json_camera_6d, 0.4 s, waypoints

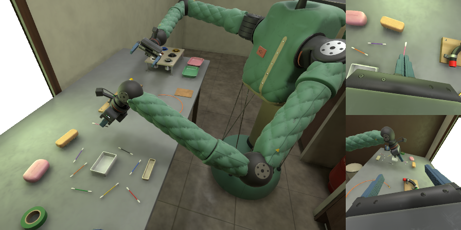R -148 -283 956, -35 72 -60, -85 -51 -11, 110. L -282 34 787, -65 53 55, 27 -51 82, 1. Camera 619, 2 -77 -63
{"right": {"position": [-0.148, -0.283, 0.956], "rotation": [0.387, -0.478, -0.789, -0.855, -0.507, -0.112], "gripper": 0.110}, "left": {"position": [-0.282, 0.034, 0.787], "rotation": [-0.716, -0.672, -0.190, 0.266, -0.515, 0.815], "gripper": 0.001}}

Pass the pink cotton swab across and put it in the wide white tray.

{"right": {"position": [-0.187, -0.221, 0.912], "rotation": [0.554, -0.393, -0.734, -0.819, -0.416, -0.396], "gripper": 0.070}, "left": {"position": [-0.243, 0.006, 0.794], "rotation": [-0.660, -0.747, -0.082, 0.382, -0.428, 0.819], "gripper": 0.000}}
